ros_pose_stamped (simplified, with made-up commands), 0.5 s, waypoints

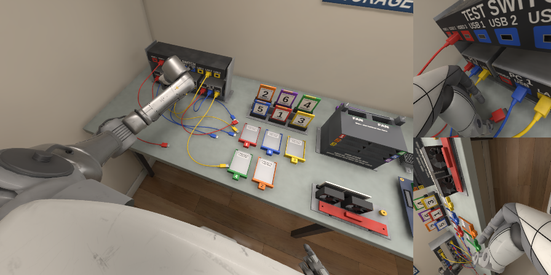R 230 -224 89, 62 71 32, 49 -4 -87, 9, tips 16 33 135, 16 68 135, 7 47 80, -11 44 71. L 708 451 43, 9 -5 -99, -42 -91 1, 20, tips 14 -25 134, 16 -75 135, 7 -47 80, -11 -43 72. Base. Head 22 55. Camera 119 28 636, 53 22 -82, 38 -93 0
right_pose: {position: {x: 0.2300, y: -0.2239, z: 0.0892}, orientation: {x: -0.578, y: 0.092, z: -0.431, w: 0.687}}
right_gripper: {position: 0.0086}
right_thumb: {thumb_x: 0.0156, thumb_y: 0.0326, thumb_z: 0.1345}
right_index: {index_x: 0.0164, index_y: 0.0682, index_z: 0.1353}
right_middle: {middle_x: 0.0072, middle_y: 0.0467, middle_z: 0.0801}
right_ring: {ring_x: -0.0107, ring_y: 0.0438, ring_z: 0.0709}
left_pose: {position: {x: 0.7079, y: 0.4510, z: 0.0425}, orientation: {x: 0.975, y: -0.214, z: 0.051, w: 0.014}}
left_gripper: {position: 0.0199}
left_thumb: {thumb_x: 0.0144, thumb_y: -0.0250, thumb_z: 0.1339}
left_index: {index_x: 0.0160, index_y: -0.0752, index_z: 0.1355}
left_middle: {middle_x: 0.0066, middle_y: -0.0470, middle_z: 0.0800}
left_ring: {ring_x: -0.0107, ring_y: -0.0434, ring_z: 0.0716}
base: {forward: 0.0000, left: 0.0000, turn_left: 0.000}
head: {pan: 0.385, tilt: 0.959}

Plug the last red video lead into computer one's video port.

right_pose: {position: {x: 0.2298, y: -0.2238, z: 0.0893}, orientation: {x: -0.578, y: 0.091, z: -0.431, w: 0.687}}
right_thumb: {thumb_x: 0.0154, thumb_y: 0.0324, thumb_z: 0.1339}
right_index: {index_x: 0.0164, index_y: 0.0680, index_z: 0.1353}
right_middle: {middle_x: 0.0071, middle_y: 0.0468, middle_z: 0.0802}
right_ring: {ring_x: -0.0107, ring_y: 0.0439, ring_z: 0.0706}
left_pose: {position: {x: 0.7079, y: 0.4510, z: 0.0361}, orientation: {x: 0.975, y: -0.214, z: 0.051, w: 0.014}}
left_gripper: {position: 0.0000}
left_thumb: {thumb_x: 0.0158, thumb_y: -0.0447, thumb_z: 0.1300}
left_index: {index_x: 0.0186, index_y: -0.0541, index_z: 0.1305}
left_middle: {middle_x: 0.0066, middle_y: -0.0470, middle_z: 0.0770}
left_ring: {ring_x: -0.0107, ring_y: -0.0434, ring_z: 0.0685}
base: {forward: -0.0001, left: 0.0000, turn_left: 0.000}
